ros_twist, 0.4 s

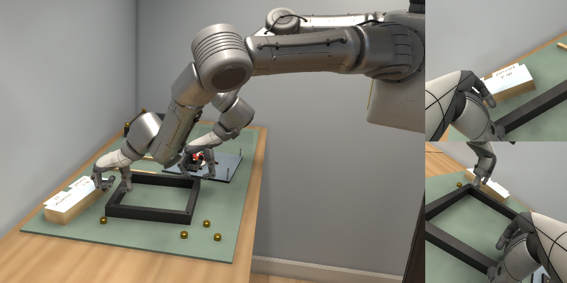R 554 228 63, -4 11 -99, 92 40 0, 19, tips 16 26 122, 18 75 124, 7 47 80, -10 44 71. L 700 435 62, 5 -11 -99, -92 -39 0, 20, tips 16 -25 122, 17 -76 123, 7 -47 80, -11 -43 72. Base. Camera -32 1288 635, 43 -83 -35, -88 -47 6

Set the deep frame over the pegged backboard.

right_twist: {linear: {x: 0.000, y: -0.003, z: -0.058}, angular: {x: 0.00, y: 0.00, z: 0.00}}
right_gripper: {position: 0.019}
right_thumb: {thumb_x: 0.000, thumb_y: 0.000, thumb_z: 0.000}
right_index: {index_x: 0.000, index_y: 0.000, index_z: 0.000}
right_middle: {middle_x: 0.000, middle_y: 0.000, middle_z: 0.000}
right_ring: {ring_x: 0.000, ring_y: 0.000, ring_z: 0.000}
left_twist: {linear: {x: -0.001, y: -0.001, z: -0.057}, angular: {x: 0.00, y: 0.00, z: 0.00}}
left_gripper: {position: 0.020}
left_thumb: {thumb_x: 0.000, thumb_y: 0.000, thumb_z: 0.000}
left_index: {index_x: 0.000, index_y: 0.000, index_z: 0.000}
left_middle: {middle_x: 0.000, middle_y: 0.000, middle_z: 0.000}
left_ring: {ring_x: 0.000, ring_y: 0.000, ring_z: 0.000}
cmd_vel: {linear: {x: 0.000, y: 0.000}, angular: {z: 0.000}}
